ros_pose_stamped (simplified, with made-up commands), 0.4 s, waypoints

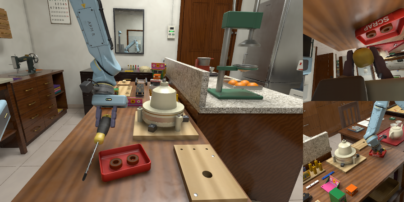R 440 -122 94, -31 -47 -83, 84 -54 -1, 33. Base. Camera 323 -576 312, 53 79 -31, 84 -55 2
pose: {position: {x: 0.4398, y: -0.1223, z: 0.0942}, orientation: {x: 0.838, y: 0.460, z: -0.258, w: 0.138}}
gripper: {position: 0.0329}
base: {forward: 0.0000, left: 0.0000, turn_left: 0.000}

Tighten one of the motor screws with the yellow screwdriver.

pose: {position: {x: 0.5141, y: -0.1650, z: 0.1582}, orientation: {x: 0.870, y: 0.484, z: -0.081, w: 0.041}}
gripper: {position: 0.0002}
base: {forward: -0.0001, left: -0.0001, turn_left: 0.000}
